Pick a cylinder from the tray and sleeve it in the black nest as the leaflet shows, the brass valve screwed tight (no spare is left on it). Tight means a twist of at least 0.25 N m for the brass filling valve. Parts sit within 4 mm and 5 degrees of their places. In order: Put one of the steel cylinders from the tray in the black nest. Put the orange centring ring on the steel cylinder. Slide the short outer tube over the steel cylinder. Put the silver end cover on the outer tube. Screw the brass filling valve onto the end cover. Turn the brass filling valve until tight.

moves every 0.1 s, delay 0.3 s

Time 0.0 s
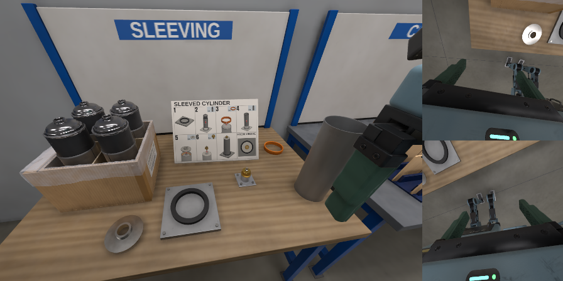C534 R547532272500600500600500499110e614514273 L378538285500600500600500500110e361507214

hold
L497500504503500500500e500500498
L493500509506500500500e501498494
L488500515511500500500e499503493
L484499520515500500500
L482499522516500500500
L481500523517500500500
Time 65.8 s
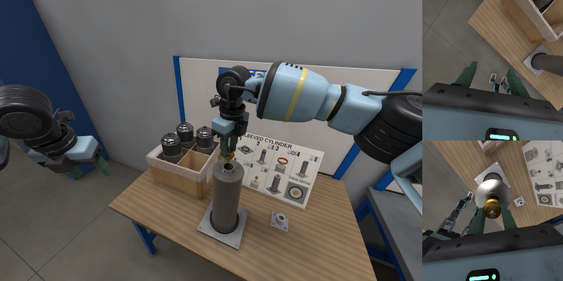C534 R516575347500600500571500570033e579526304 L419574325497597526599500512066e364545265

R500507500500500499500
R500506500
R500504500
hold
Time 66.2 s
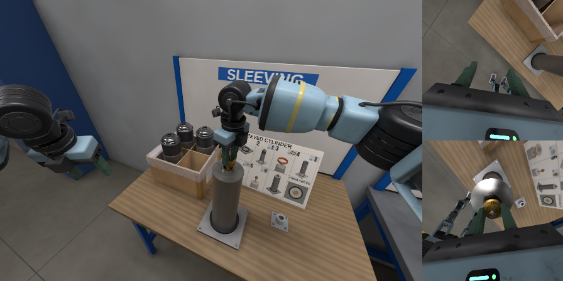C534 R517582347500600500571500570033e581530305 L419574325497597526599500512066e364545265

hold
hold
R500498499500523500500
R500498499500546500500
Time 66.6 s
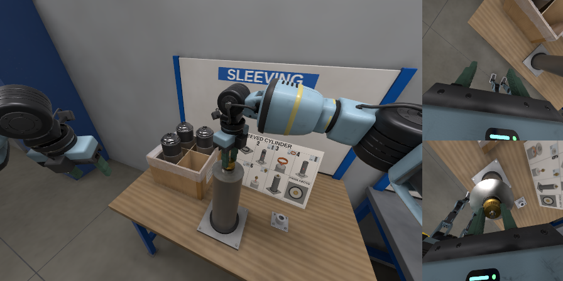C534 R517584347500600500571500570033e581531305 L419574325497597526599500512066e364545265

R500499499500555500500e499493499
R500499499500556500500
R500499499501555500500
R500499500501555500500
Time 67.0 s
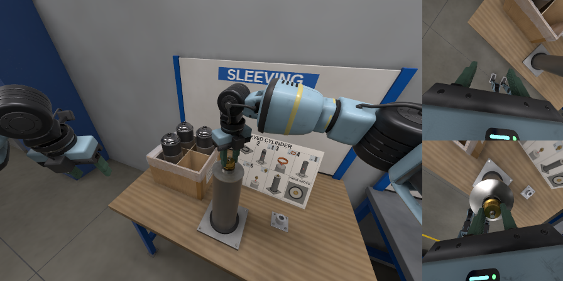C534 R517584347501600500594500534033e581531305 L419574325497597526599500512066e364545265

R500499500500556500500
R500499500500555500500e499492498
R500498500501555500500
R500499500501555500500
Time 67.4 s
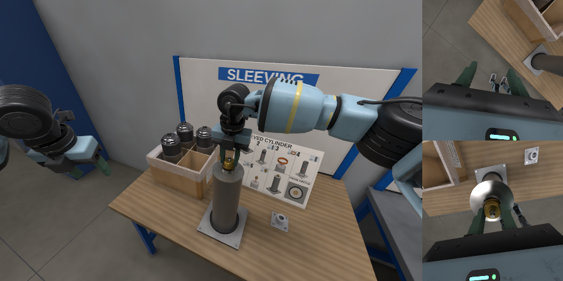C534 R517584347501600499588499453033e580529304 L419574325497597526599500512066e364545265

R500499500501556500500
R500499500501556500500
R500499500501554500500e500491497
R501499500501555500500
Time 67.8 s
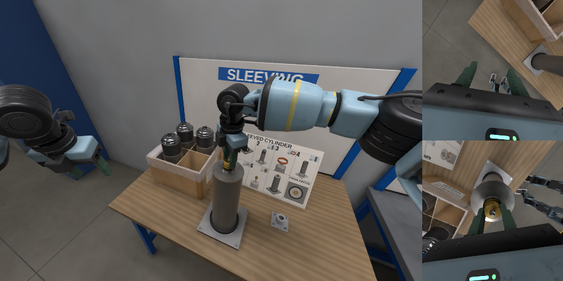C534 R517584347501600499525499403033e579526304 L419574325497597526599500512066e364545265

R501499500502555500500
R501499500501555500500
R501499500501554500500e499490497
R501499500501555499500
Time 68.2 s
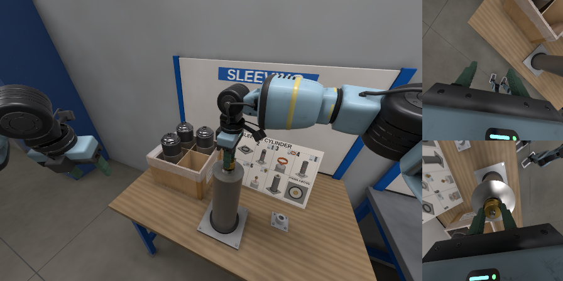C534 R517584347500600499437499422033e579523303 L419574325497597526599500512066e364545265

R501499499501556499500
R501499499501555500500
R501499499500555500500
R501499499500555500500e494488497
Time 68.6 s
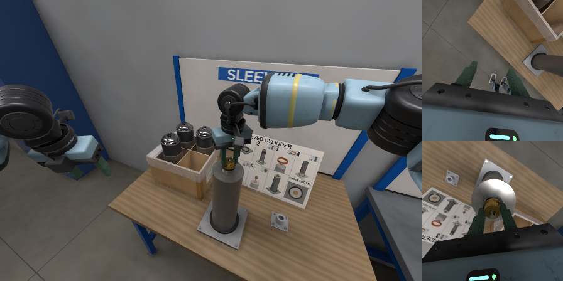C534 R517584347500600499401500483033e578520303 L419574326497597526599500512066e364545265

R501499499500555500500
R501499499500556500500
R501499499500555500500
R501499499500555500500
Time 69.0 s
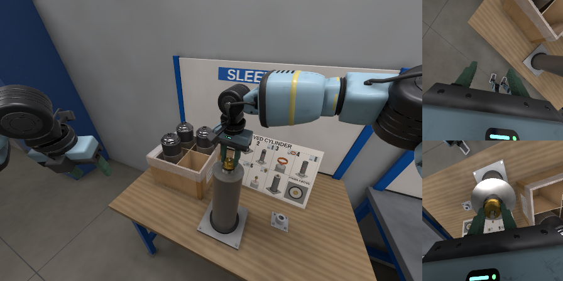C534 R517584347500600500421500561033e577516302 L419574326497597526599500512066e364545265

R500499499501555500500
R500499499501551500500e492486495
R501499499500532500500
R501499500500512500500
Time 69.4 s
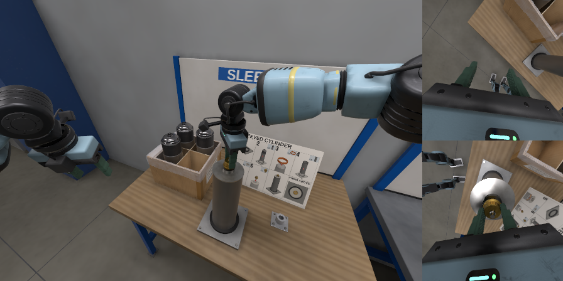C534 R517584347500600499491501600033e575512300 L419574326497597526599500512066e364545265

hold
hold
R500500499500477499515
R500500499500454499509
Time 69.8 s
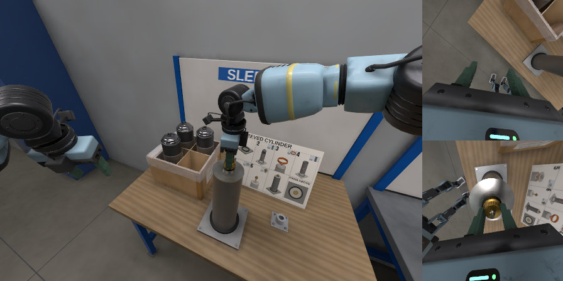C534 R517584347500600499530501595033e573509299 L419574325497597526599500512066e364545265

R500500500500446500500
R500500501500446500500
R500501501500445500500
R500501501500445500500
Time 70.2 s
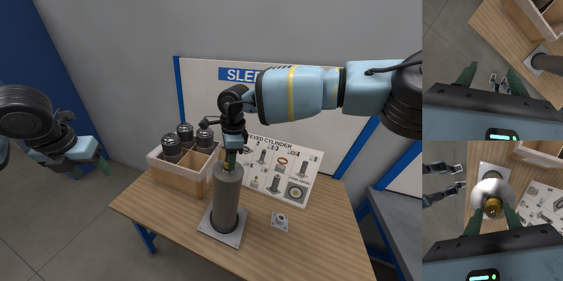C534 R517584347500600500487500599042e574511300 L419574326497596526599500512066e364545265

R500500500500446500500
R500500500500445499500
R499500500500446499500e501506502
R499500500499445500500
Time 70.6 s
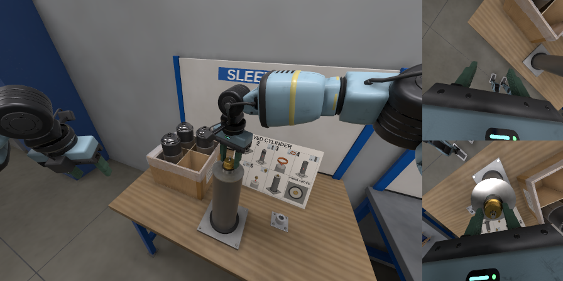C534 R517584347500600500418500558042e577516301 L419574326497597526599500512066e364545265

R499500500499446500500
R500501500500446500500
R500501500500445500500
R500500500500445500500
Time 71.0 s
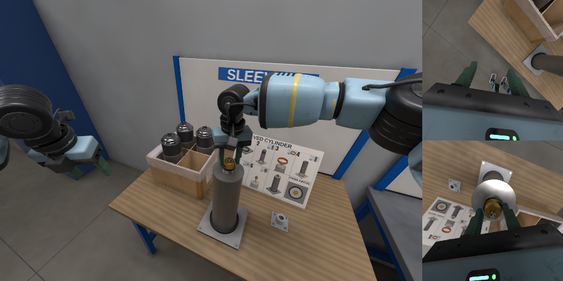C534 R517584347500600499402500480042e578519303 L419574325497597526599500512066e364545265

R500500500500445500500e501504501
R500501500500446500500
R499500499500446500500
R500500499499446499500
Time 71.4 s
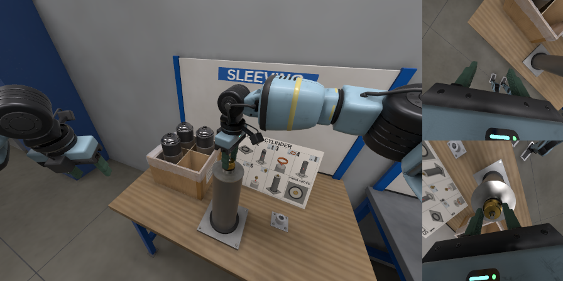C534 R517584347500600500448500414042e579523303 L419574325497597526599500512066e364545265

R500500500500445499500
R499500500500445500500
R500501500499446500500
R500501500499445499500e500502500
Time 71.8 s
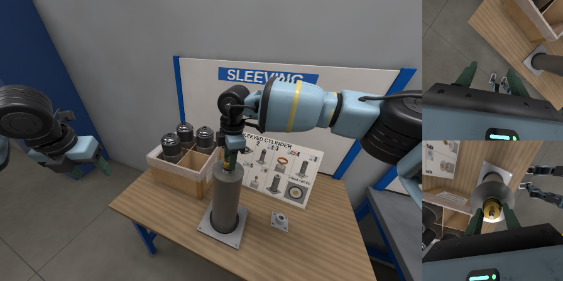C534 R517585347501600500527500404042e580526304 L419574326497597526599500512066e364545265

R500500500500446500500
R500500500500445500500
R501500500500445500500
R500500500500445499500
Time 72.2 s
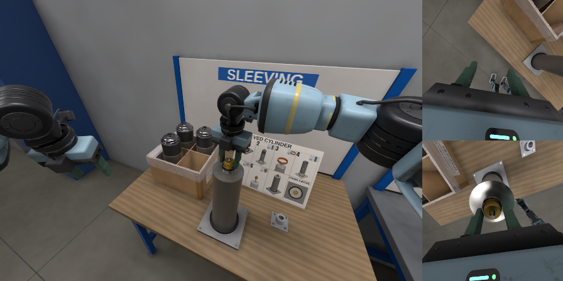C534 R517585347501600500589499454042e580528305 L419574325497597526599500512066e364545265

R500500500500446499500
R500501500499449500460
R500501500499468500460
R500500500500493500460
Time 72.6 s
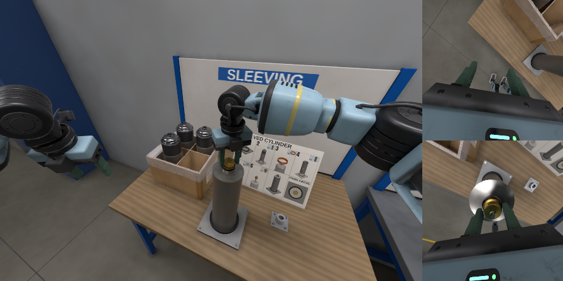C534 R517585347500600500594500534042e581531305 L419574325497597526599500512066e364545265

R499500500501522500500e499495499
R499500500501544500500
R499500500500553500500
R499500500500555500500
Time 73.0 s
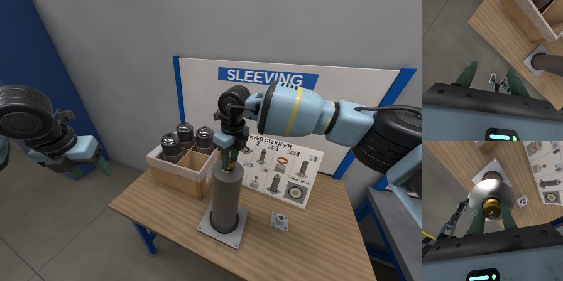C534 R517585347500600499579500562033e581532305 L419574325497597526599500512066e364545265

R500500500500554500500
R500500500500554500500e499492499
R500500500501555500500
R500500500501555500500
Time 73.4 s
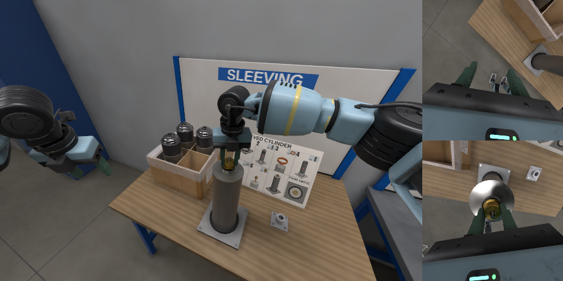C534 R517585347500600500599500488033e580531305 L419575326497597526599500512066e364545265

R500500500500555500500
R500500500500555500500
R501500499501554500500
R501500499501554500500e500491498
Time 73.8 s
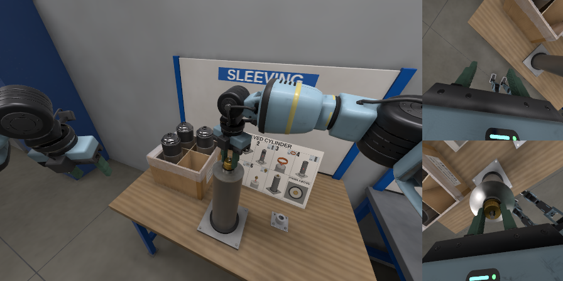C534 R517585347500600500559499419033e580528304 L419574326497597526599500512066e364545265

R501500500501555500500
R500500500501555500500
R501500500501555500500
R501500499501555500500
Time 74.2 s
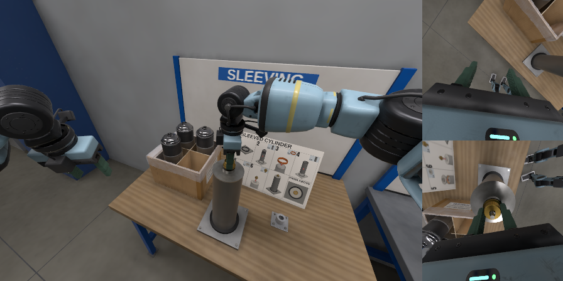C534 R517585347500600499482499402033e580526304 L419574326497597526599500512066e364545265

R501500499501555500500e498490498
R500500499501554499500
R500500499501554499500
R501500499500554500500
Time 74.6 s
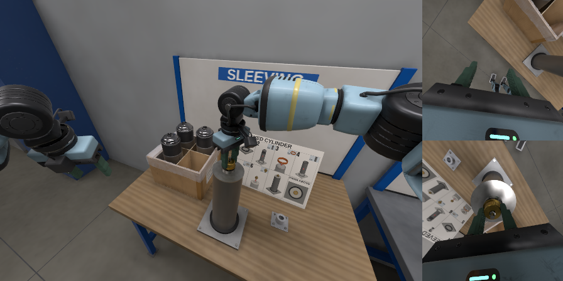C534 R517585347500600499415499447033e579523303 L419574325497597526599500512066e364545265

R501500499500554500500e496489497
R500500499500555499500
R500500499500555499500
R500500499500554500500
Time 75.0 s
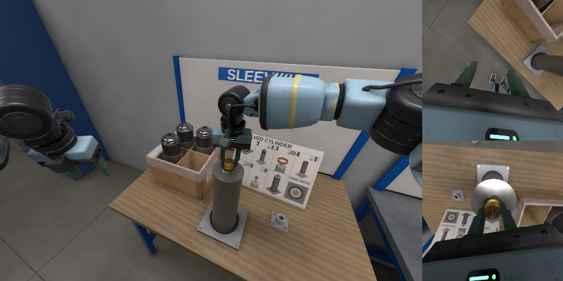C534 R517585347500600500403500525033e578519302 L419574325497597526599500512066e364545265

R500500499500554500500
R500500499500555500500
R500500500500555500500
R500500500500551499500e492489496
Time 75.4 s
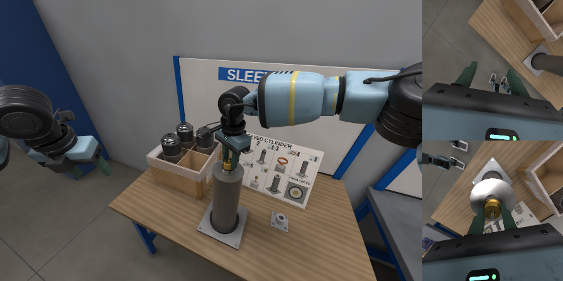C534 R517585347500600500452500588033e577515301 L419574325497597526599500512066e364545265

R500500499501532499500
R500500499501512500500
hold
hold
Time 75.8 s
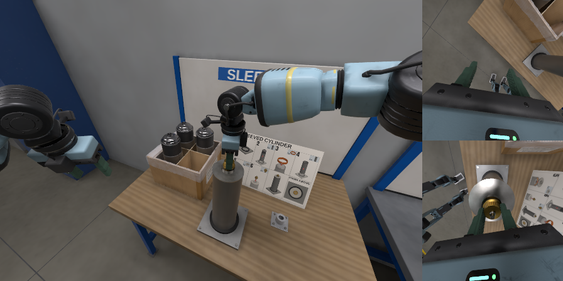C534 R517585347500600499526501597033e574511300 L419574326497597526599500512066e364545265

R499500500500477500515
R499500500500454500509
R500500500500445500500
R501500500500445500500
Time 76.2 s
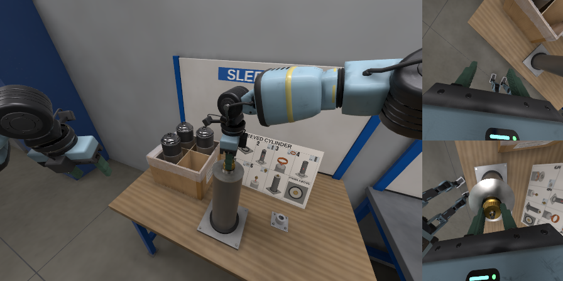C534 R517585347500600499527500596033e574510300 L419574326497597526599500512066e364545265

R500500500500445500500
R500500500500445500500
R499500500500445500500e503507502
R500501500500445499500
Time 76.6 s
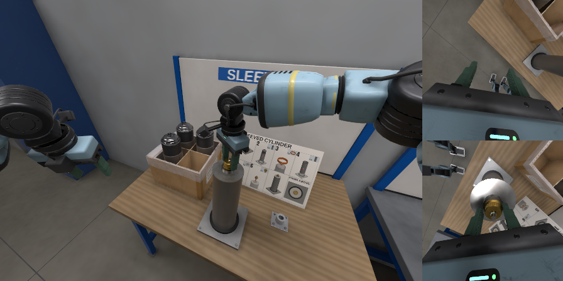C534 R517585347500600500448500586042e576515301 L419574326497597526599500512066e364545265

R500500500500446499500
R500500500499445500500
R500500501499445500500
R500500501500445500500
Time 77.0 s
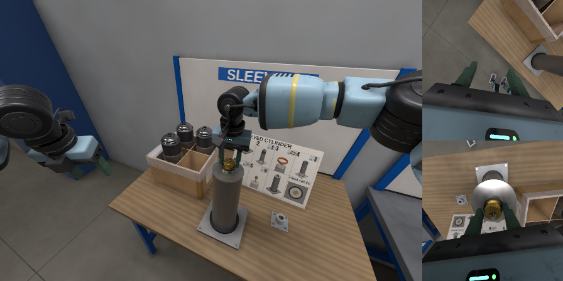C534 R517586347501600500402501520042e578518302 L419574326497596526599500512066e364545265

R499500500500446500500e502505501
R500500499500445500500
R500500500500445500500
R500500500500446499500
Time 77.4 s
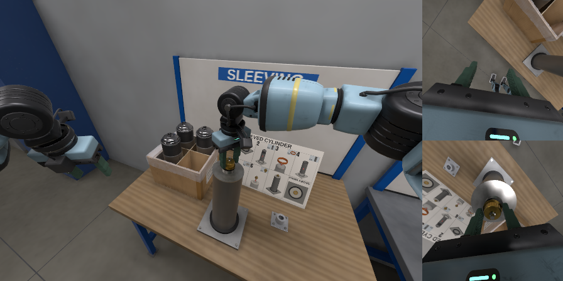C534 R517585347500600500425500434042e579523303 L419574326497597526599500512066e364545265

R500500500499446499500
R500501500499445500500
R499500500500445500500e501503501
R500500500500445500500
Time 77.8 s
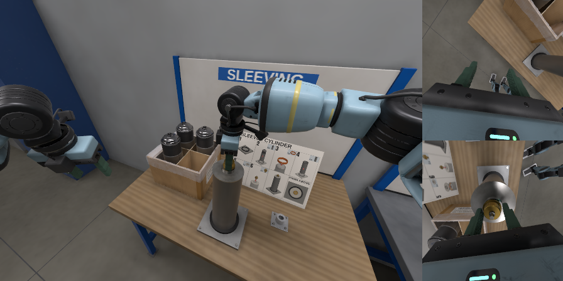C534 R517585347501600500488500401042e580525304 L419574325497597526599500512066e364545265

R500500500499446500500
R500500500499445500500
R500500500500445500500
R500500500500446499500
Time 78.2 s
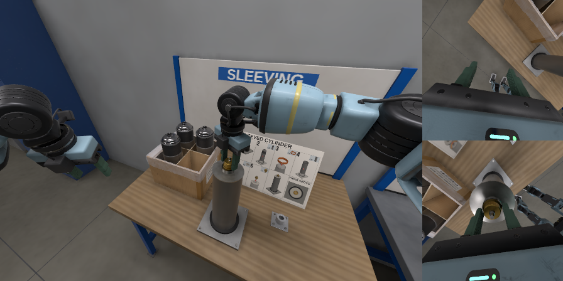C534 R517585347500600500564500423042e580527304 L419574325497597526599500512066e364545265

R500500500500445499500e499502500
R500500500500446500500
R500500500500445500500
R500501500499449500460
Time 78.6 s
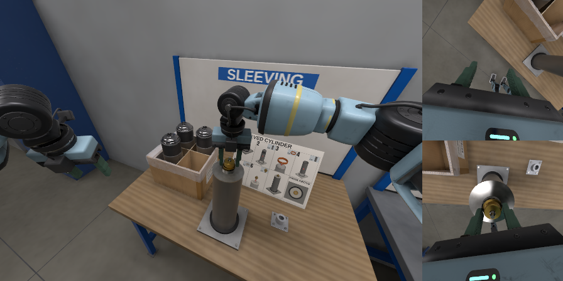C534 R517585346501600500600499495042e581530305 L419574325497597526599500512066e364545265

R500500500500468500460
R500500500500493500461
R499500500500522500500
R499500500500544500500e499494499
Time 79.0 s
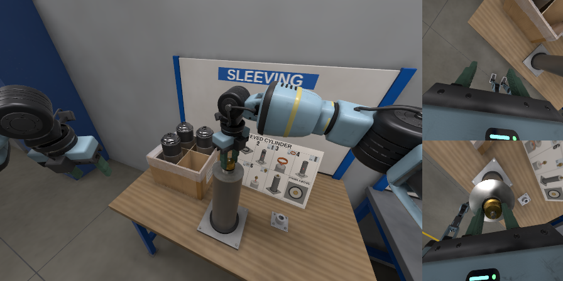C534 R517585347500600499575500566034e581532305 L419574325497597526599500512066e364545265

R499500500500553500500
R499500500501554500500
R500500500501555500500
R500500500500556500500
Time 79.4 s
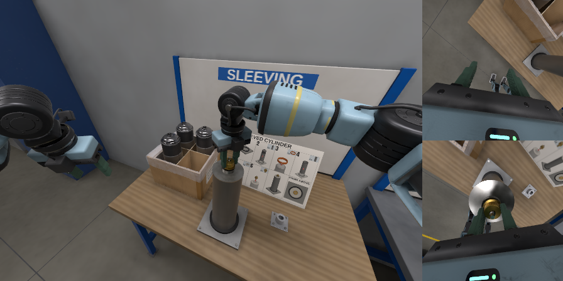C534 R517586347500600499595500531033e581532305 L419574326497596526599500512066e364545265

R500500500500555500500e499493499
R500500500500554500500
R500500500500555500500
R500500500501555500500
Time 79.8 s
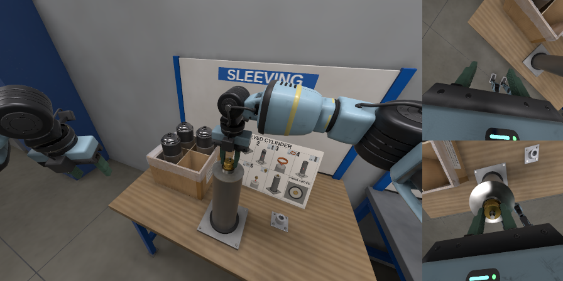C534 R517586347500600500587500451033e581530305 L419574326497597526599500512066e364545265

R500500499501555500500
R501500499501554500500e499492498
R501500499501554500500
R500500500501556500500
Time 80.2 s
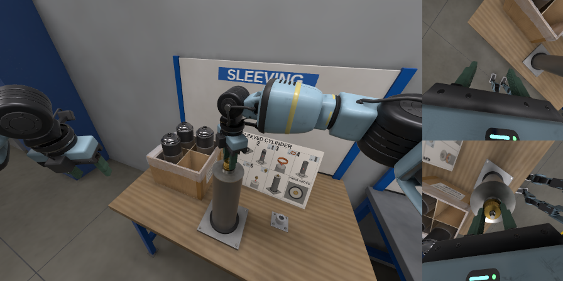C534 R517585347500600499523499403033e580527304 L419574325497597526599500512066e364545265

R500500500501555500500
R501500500501554500500e499491498
R501500499501554500500
R500500499501555500500
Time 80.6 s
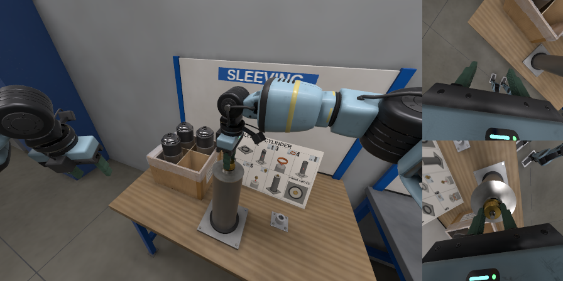C534 R517586347500600499444499417033e579525304 L419575326497597526599500512066e364545265

R500500499501555499500
R500500499500554499500e496490498
R501501499500555500500
R500500499500555500500
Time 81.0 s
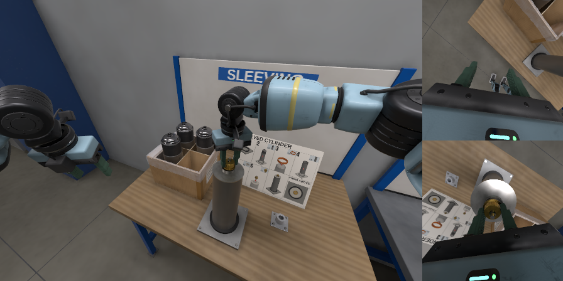C534 R517586347500600500401500484033e579522303 L419574326497597526599500512066e364545265

R500500499500555500500
R500501499500555500500
R500500499500555500500e493487496
R500500499500554500500
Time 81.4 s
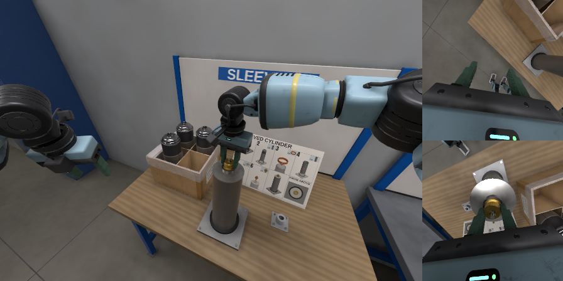C534 R517585347500600500421500562033e578518302 L419574325497597526599500512066e364545265

R500501499500554499500
R500500500501551499500
R500500500501532500500
hold
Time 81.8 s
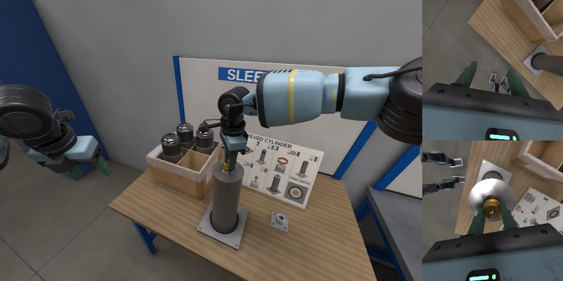C534 R517586347500600499492500600033e576513301 L419574325497597526599500512066e364545265

hold
R500500500500500500500
hold
hold
